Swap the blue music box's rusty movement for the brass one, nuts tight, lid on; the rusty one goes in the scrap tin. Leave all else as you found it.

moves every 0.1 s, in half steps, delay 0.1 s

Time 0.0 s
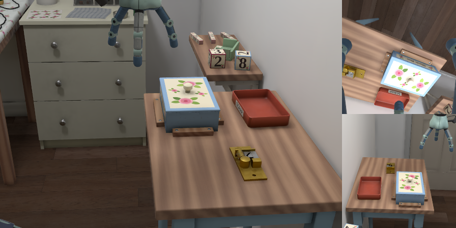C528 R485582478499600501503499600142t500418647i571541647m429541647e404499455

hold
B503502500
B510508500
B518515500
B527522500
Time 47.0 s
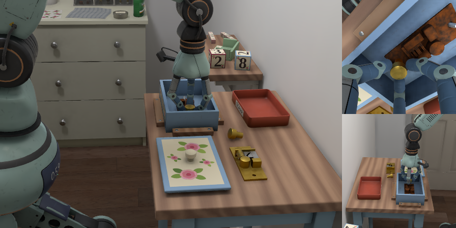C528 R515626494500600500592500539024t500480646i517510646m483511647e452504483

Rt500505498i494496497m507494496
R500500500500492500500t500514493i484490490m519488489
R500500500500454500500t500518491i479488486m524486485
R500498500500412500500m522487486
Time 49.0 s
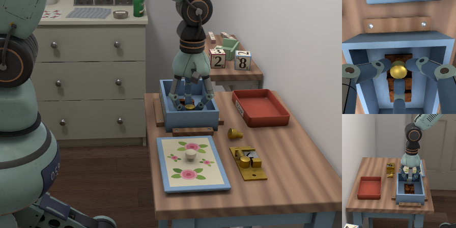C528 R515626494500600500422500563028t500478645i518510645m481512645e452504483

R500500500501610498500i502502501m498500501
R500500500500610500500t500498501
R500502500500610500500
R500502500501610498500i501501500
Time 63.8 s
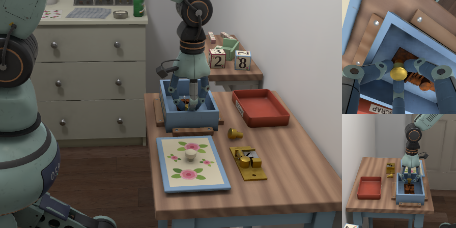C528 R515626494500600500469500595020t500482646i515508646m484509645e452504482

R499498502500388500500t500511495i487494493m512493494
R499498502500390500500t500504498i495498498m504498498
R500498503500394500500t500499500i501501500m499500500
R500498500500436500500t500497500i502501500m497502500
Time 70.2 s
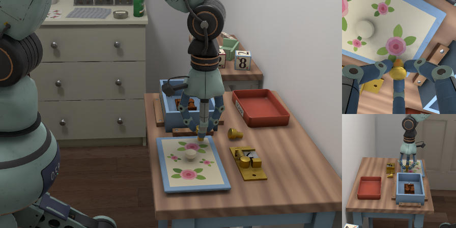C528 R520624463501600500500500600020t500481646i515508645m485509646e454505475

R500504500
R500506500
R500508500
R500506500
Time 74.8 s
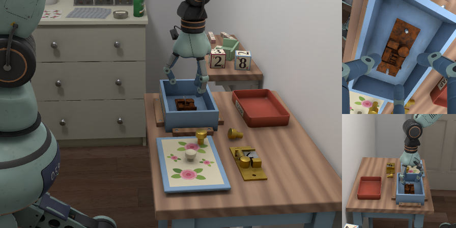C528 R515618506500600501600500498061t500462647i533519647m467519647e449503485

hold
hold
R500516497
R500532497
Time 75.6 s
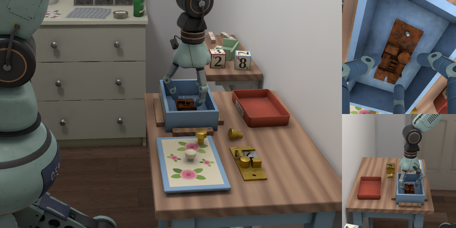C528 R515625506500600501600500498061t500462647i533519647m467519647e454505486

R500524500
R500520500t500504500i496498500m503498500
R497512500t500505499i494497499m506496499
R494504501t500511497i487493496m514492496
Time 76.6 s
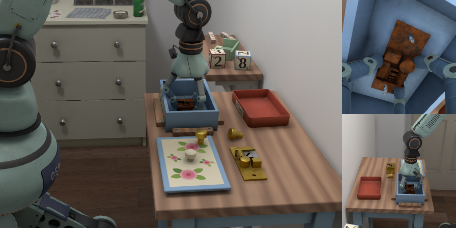C528 R514630506500600501600500498050t500466646i527516645m471517646e456506487

hold
Ri485490494m518487492
hold
R500496500
R500478500
R503454500
R514434500
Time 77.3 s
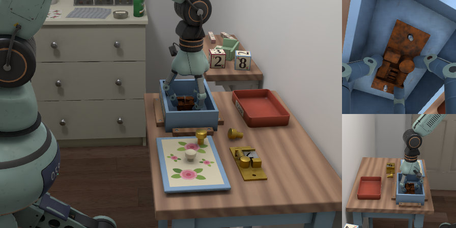C528 R515626506500600501600500498050t500466646i527515645m471517646e453505486

R533426501
R564442503499498502500
R588470503499496502500
R603490504
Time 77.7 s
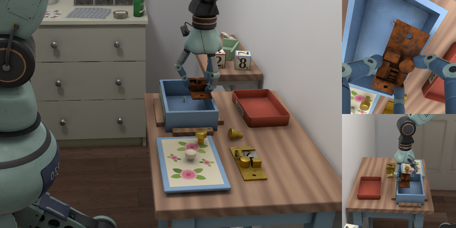C528 R527614506499600500600501499050t500465646i527515645m471517646e456506486

R604498505500496500500
R601500505500496497500t500515495i485491494m517487493
R600500504
R595504503501498498500
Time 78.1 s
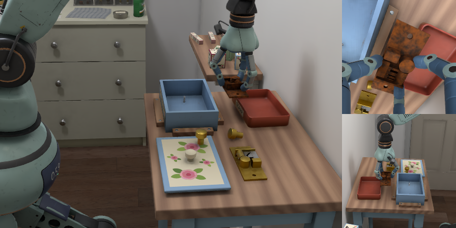C528 R547614507499600500600501502050t500465646i527515645m471517646e468514488

R587510505
R559520503500498497500
R532524500
R512514501
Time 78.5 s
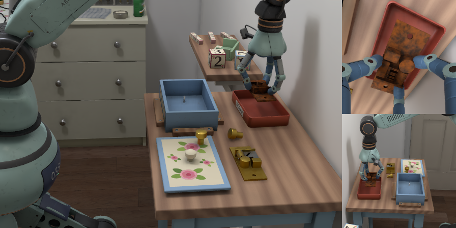C528 R563618508500600500600500503050t500465646i527515645m471517646e483529491

hold
R500498500
hold
R500502500
R499514502m516486493
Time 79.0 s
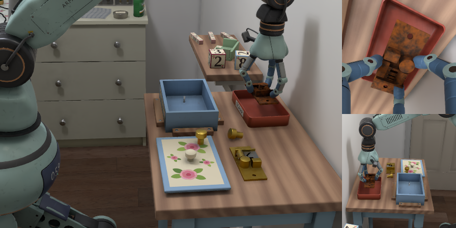C528 R564619508500600500600500503050t500465646i527515645m471517646e483529491

R499530504
R499538504
R500540503499502502500
R499534502
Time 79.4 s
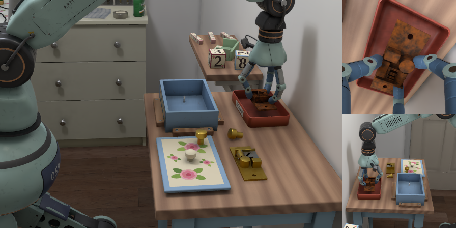C528 R564625509500600500600500503050t500465646i527515645m471516646e485532492

R500526500500500500500
R498514499
R498504499
hold
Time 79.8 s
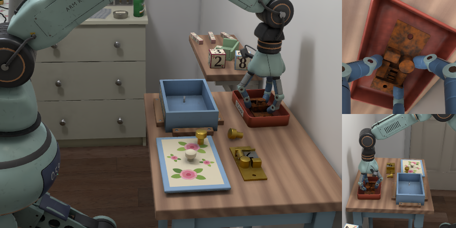C528 R564631509500600500600500502050t500465646i527515645m471516646e486533492

hold
R500500500
R500502500
R500504500
R500506500i486490494
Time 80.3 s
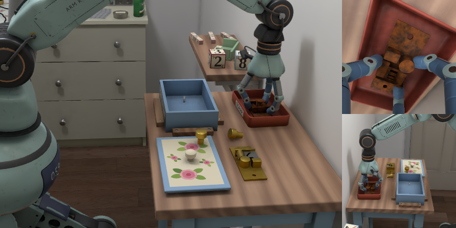C528 R564631509500600500600500502050t500465646i527515645m471516646e486534492

R500506500
R500498500
hold
hold
hold
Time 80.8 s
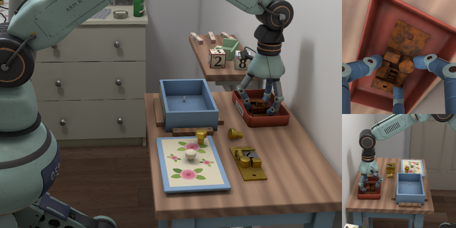C528 R564631509500600500600500502050t500465646i527515645m470516646e486534492

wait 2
R500500500t500513496i489491496m514489495
Rt500505499i496497499m505496499
Rt500499500i501500500m499500500
R500498500t500497500i502501500m498501500
Rt500497500i503502500m497501500
Ri502501500
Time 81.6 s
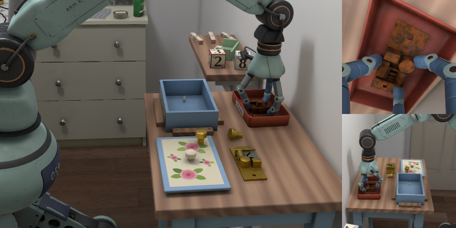C528 R564631509500600500600500502056t500462646i529517645m468517646e486534492

Ri503501500m498501500
Ri503502500m499502500
Rt500499500i503502501
hold
Ri502501501m499501500
hold
R500498500
R500480500
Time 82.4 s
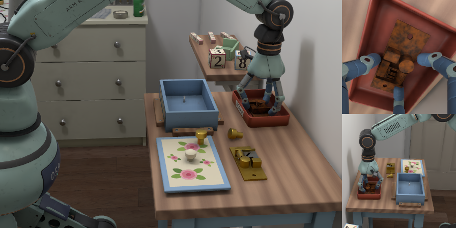C528 R564631509500600500600500502062t500461646i534519647m466519646e486534492

R498458499500502500500
R495438489500516500500
R492432477500536500500t500499500
R488446465500554500500i501501500
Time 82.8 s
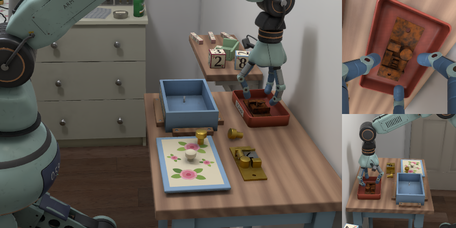C528 R563619506500600500599500489063t500461646i534519647m466520646e482528490

R484468457500564500500
R485486452500570500500
R485496452500570500500
R485498452500570500500
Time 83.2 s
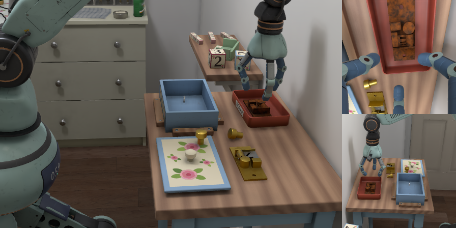C528 R560615497500600500582500442064t500460646i535520647m466520646e478523486

R483498454500570500500
R483500454500568500500
R483500454500570500500
R485500455500570500500
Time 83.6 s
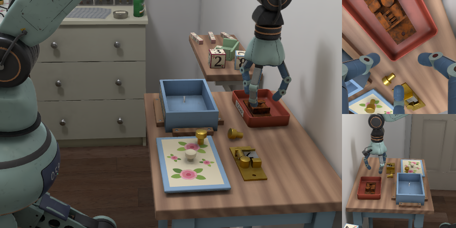C528 R556615486500600500541500409064t500460646i535520647m466520646e475520482

R483500454500570500500
R485500452498570499500
R485500452498568499500
R483500454500570500500
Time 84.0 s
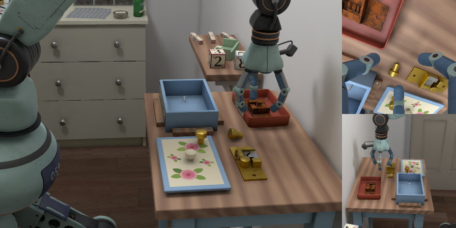C528 R553615476500600500490500401064t500460646i535520647m466520646e473518478

R483500454500570500500
R485500455500570500500
R485500452500572500500
R485500452500570500500
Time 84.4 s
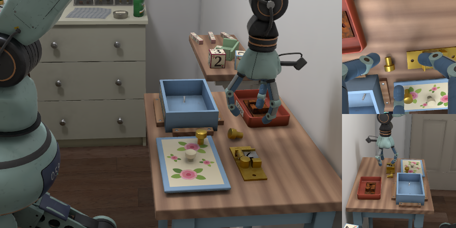C528 R550615467500600500445500416064t500460646i535520647m466520646e471516475

R483500454500568500500
R483500454500570500500
R483502454498570499500
R485506455498566499500
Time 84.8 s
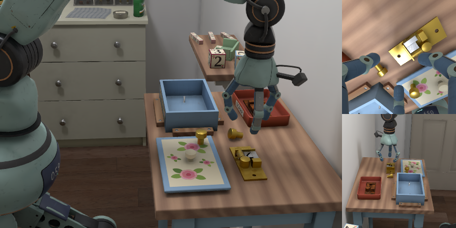C528 R546615456500600500408500461064t500460646i535520647m466520646e469515471

R486508458500564500500
R490514469500548500500
R492520480500532500500
R497514490499516502500
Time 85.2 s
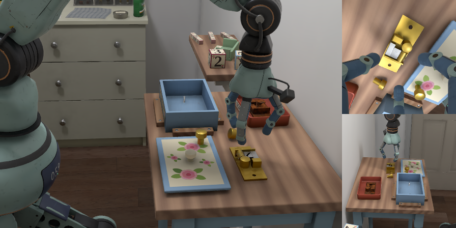C528 R543618449500600500400500497064t500460646i535520647m466520646e469515469

hold
hold
hold
R501522498
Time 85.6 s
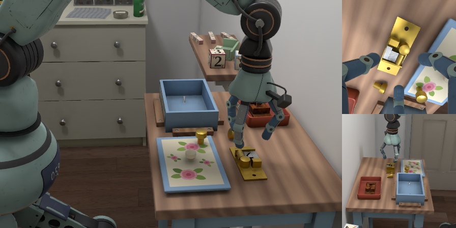C528 R543619449499600500400499499064t500460646i535520647m466520646e469516468

R502544497
R502548497501500498500
R504542498
R501538498
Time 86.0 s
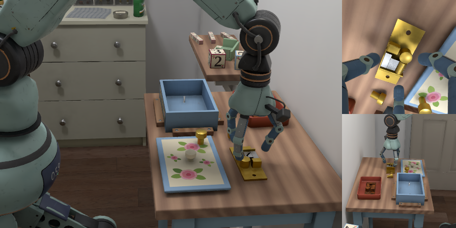C528 R544627448500600500400500499064t500460646i535520647m466520646e472518468

R500532500
R500520500
hold
hold
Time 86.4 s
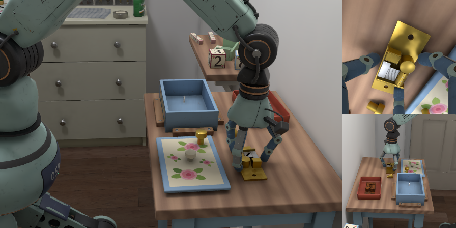C528 R544632448500600500400500499064t500460646i535520647m466520646e475521467

Rt500505500i495497500m505497500
Rt500511500i490494500m510494500
Rt500511500i490494500
Ri490494500m499501500
Rt500503499i496497498m504497498
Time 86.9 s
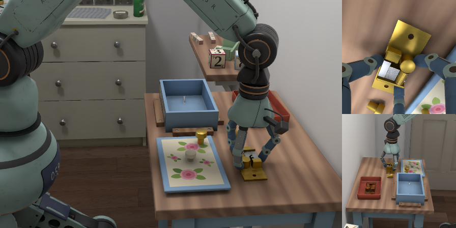C528 R544632448500600500400500499052t500466647i529517647m470518647e475521467

Rt500509497i488493495m513492495
Rt500515494i482488491m522487491
Rt500517494i480487491m522487491
hold
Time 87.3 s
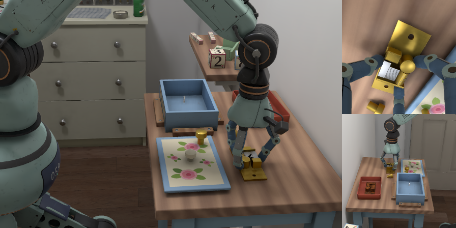C528 R544632448500600500400500499050t500467646i527517646m471517646e475521467

Rm520487492
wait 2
R500476500
R499448502500498500500
R497424508500488500500
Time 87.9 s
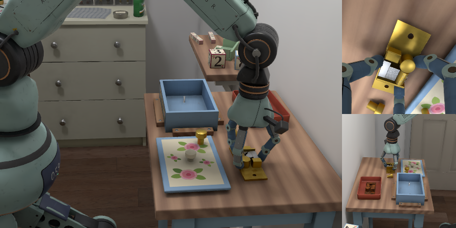C528 R544629448500600500400500499050t500467646i527516646m471517646e473519467

R491414516500474500500
R484434530499454502500
R478466541499436502500
R479486547500430500500
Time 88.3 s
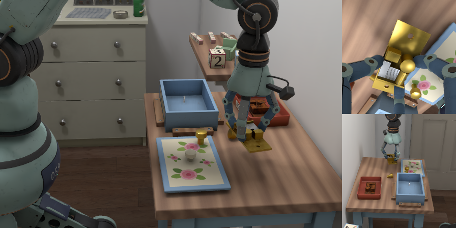C528 R541615453500600500404500473050t500467646i527516646m471517646e465512471

R478492548500428500500
R475494549502428501500
R475498546500428503500
R477498547500428500500
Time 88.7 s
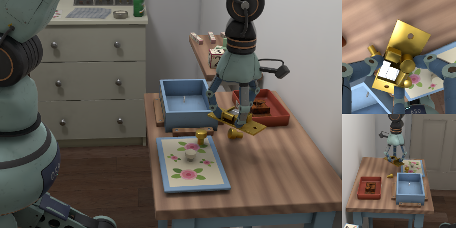C528 R536613463500600500431500427050t500467646i527516646m471517646e460509475

R477498547500428500500
R476498544502428501500
R478498546502428501500
R478498548500428500500i481487491m519486492
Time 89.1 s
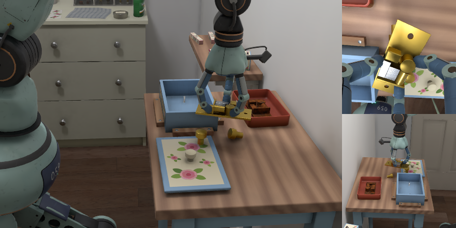C528 R531613473500600500480500402050t500467646i527516646m471517646e456506478

R477498547500430500500
R475498546499428502500
R477498547500428503500
R478498546502428501500
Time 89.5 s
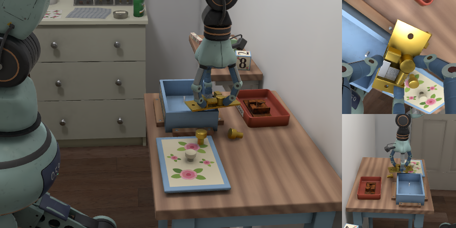C528 R527613482500600499527499404050t500467646i527516646m471517646e453504480

R477498547502428501500
R477498547500428500500
R477500547500428500500
R477500547502428501500
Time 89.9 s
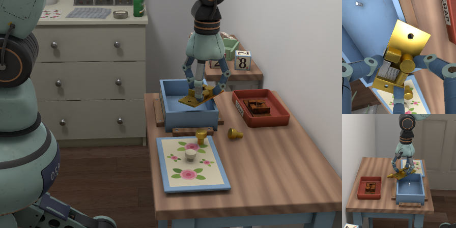C528 R521614494500600499578499437050t500467646i527516646m471517646e449503482

R477506547502430501500
R478522546500432500500
R481536538500438500500
R487542525500460503500
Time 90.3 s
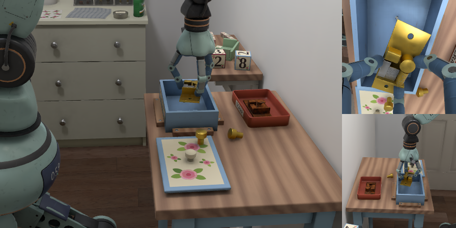C528 R516617504500600500599500484050t500467646i527516646m471516646e449503484

R494540513502482501500
R498524503500494500500
hold
hold
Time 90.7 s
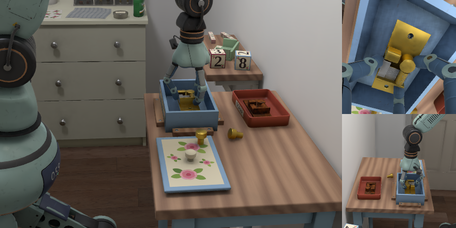C528 R515624506500600500600500499050t500466646i527516646m471516646e452504486

hold
hold
R500502497502502501500
R498506496502504501500
R500508497t500517494i482487492m518486492
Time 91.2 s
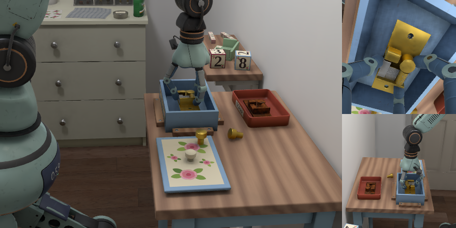C528 R515625506499600500600501498050t500466646i527516646m471516646e453504486

R501508498
R500508500
R498508499
R498508499
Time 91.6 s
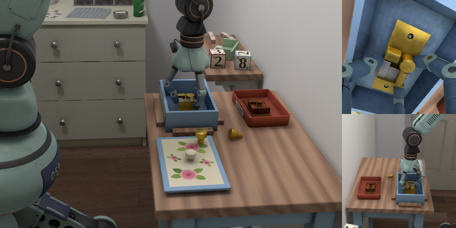C528 R515627506499600500600501497050t500466646i527516646m471516646e454505486

R500508500
R500508500
R500508500
R500508500
